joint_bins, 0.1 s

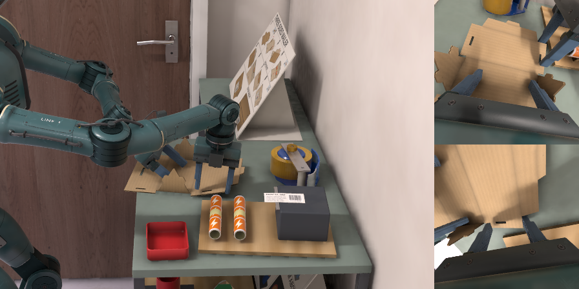R joints 80 18 -76 49 -100 95 -44, 597 -165 29, -9 3 -100, 96 -27 -9, 65. L joints 65 12 -86 98 -161 76 75, 526 -62 18, 73 -20 -66, -27 -96 0, 100. Torso joints 386. Base. Camera 309 -1665 904, 17 88 -45, 98 -18 3

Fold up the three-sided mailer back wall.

129 136 131 144 130 129 136 127 128 128 128 128 128 128 128 231 128 128 128 128
